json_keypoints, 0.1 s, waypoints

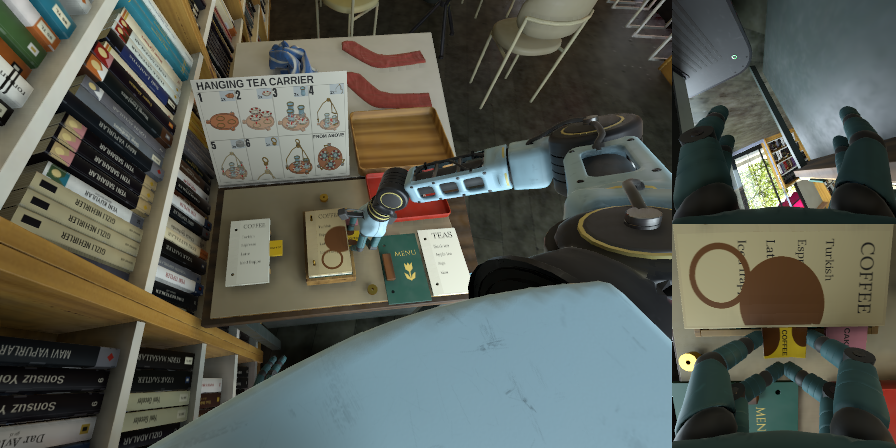R 395 -246 838, 10 25 -96, 93 -37 0, 38, tips 18 -26 130, 19 28 131, -19 5 125, -19 -6 125. L 184 85 649, 24 -71 -66, 88 -12 46, 112, tips 19 66 131, 19 -66 131, -19 -66 131, -19 66 131. Base. Head -27 60. Camera 111 -32 1530, 44 -23 -87, -46 -89 0
{"right": {"points": [382.6, -276.7, 953.3, 368.1, -235.7, 837.8, 421.7, -257.2, 837.9], "thumb": [18.3, -26.2, 130.4], "index": [18.6, 27.7, 131.3], "middle": [-18.6, 5.4, 124.9], "ring": [-18.6, -5.9, 124.8]}, "left": {"points": [154.4, 170.8, 728.5, 241.8, 77.5, 679.5, 125.7, 93.4, 619.4], "thumb": [18.6, 66.1, 131.0], "index": [18.6, -66.1, 131.0], "middle": [-18.6, -66.1, 131.0], "ring": [-18.6, 66.1, 131.0]}, "base": [0.0, 0.0, 0.000], "head": [-0.475, 1.051]}

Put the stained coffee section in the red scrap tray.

{"right": {"points": [380.5, -286.7, 947.6, 376.8, -237.3, 836.2, 416.8, -253.3, 836.1], "thumb": [18.3, -2.8, 122.6], "index": [18.6, -8.2, 116.4], "middle": [-18.6, -4.2, 119.5], "ring": [-18.6, 3.4, 119.2]}, "left": {"points": [153.4, 170.8, 728.4, 241.1, 77.4, 680.0, 125.5, 93.5, 619.0]}, "base": [0.7, 0.3, -0.001], "head": [-0.474, 1.049]}
